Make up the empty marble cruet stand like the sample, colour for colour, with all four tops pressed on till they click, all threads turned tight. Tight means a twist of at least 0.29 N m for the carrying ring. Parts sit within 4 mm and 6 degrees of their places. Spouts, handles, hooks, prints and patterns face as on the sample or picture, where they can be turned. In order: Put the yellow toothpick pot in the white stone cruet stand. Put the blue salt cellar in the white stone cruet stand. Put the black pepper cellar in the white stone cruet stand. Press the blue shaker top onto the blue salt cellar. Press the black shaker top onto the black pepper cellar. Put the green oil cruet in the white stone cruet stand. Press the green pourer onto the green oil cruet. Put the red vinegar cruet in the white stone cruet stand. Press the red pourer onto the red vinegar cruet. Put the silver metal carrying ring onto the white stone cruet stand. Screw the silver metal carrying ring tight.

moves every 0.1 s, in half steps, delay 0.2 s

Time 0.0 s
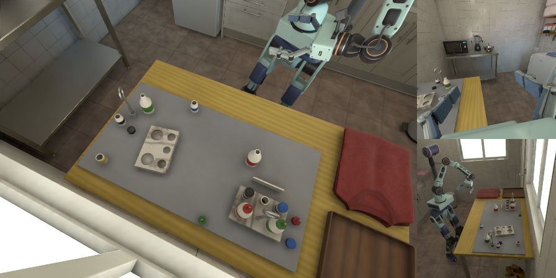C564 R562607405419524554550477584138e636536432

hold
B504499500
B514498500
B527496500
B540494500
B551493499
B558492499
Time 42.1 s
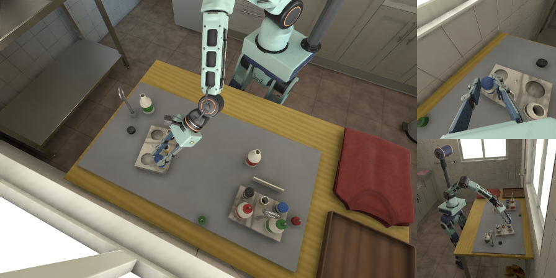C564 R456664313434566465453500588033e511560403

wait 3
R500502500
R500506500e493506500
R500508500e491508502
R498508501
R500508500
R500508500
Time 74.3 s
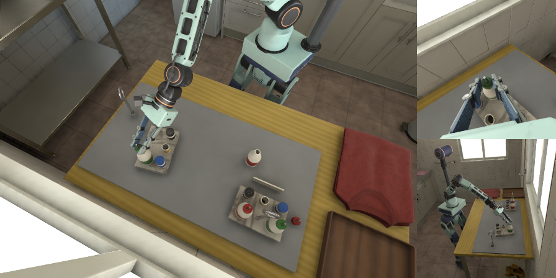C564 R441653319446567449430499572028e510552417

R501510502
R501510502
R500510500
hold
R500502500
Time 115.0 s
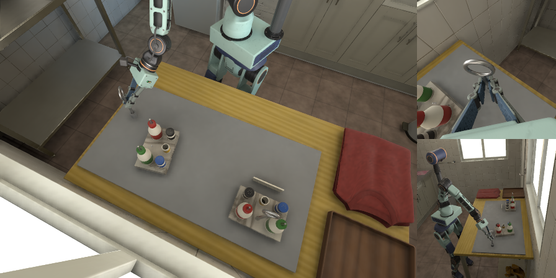C564 R417666374441573466449499586011e478543445

hold
R500492500
R500482500
R500464500
R502450499
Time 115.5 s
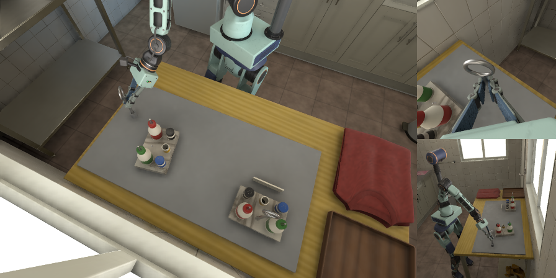C564 R417665374441573466449499586010e478543445

R504438485
R508436464500504500500
R517450433500512500500e541488457
R527474408500522500500e512512442
R535490402500526500500
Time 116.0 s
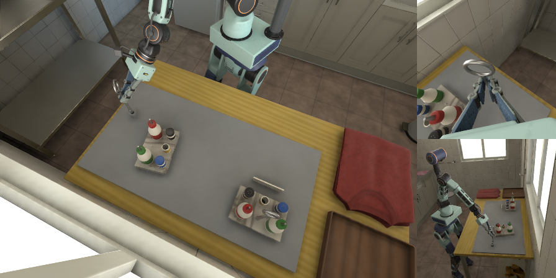C564 R418652371441573466450499586010e491535443

R541494405500526500500
R550494416498526501500
R554496432498526501500
R555496447500524500500
R554498455500520500500
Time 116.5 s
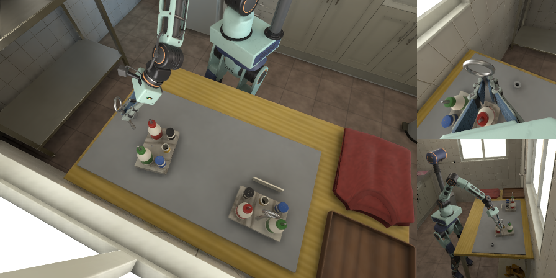C564 R428647346435573480471500596010e492541426

R545504464500516500500
R539506471498514501500
R529512479
R521518485
R511520492500500500500e493516488
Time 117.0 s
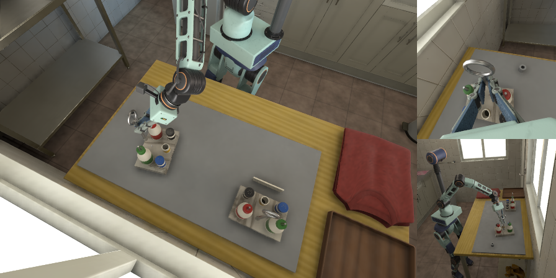C564 R442648334432573492489500599010e496548412

R506518495
R502514499
R500510500
R500508500
R500504500
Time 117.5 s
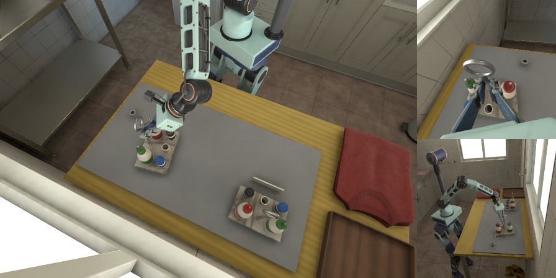C564 R445653332432573493490500599010e495552409

hold
hold
R500502500
R500504500
R500506500
R501506502
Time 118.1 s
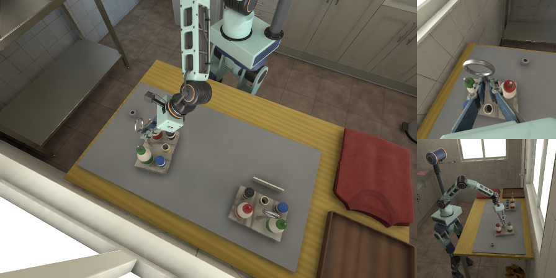C564 R445654332432573493489500599010e495552408

R501508502
R500508500
R500508500
R500506500
R501506502
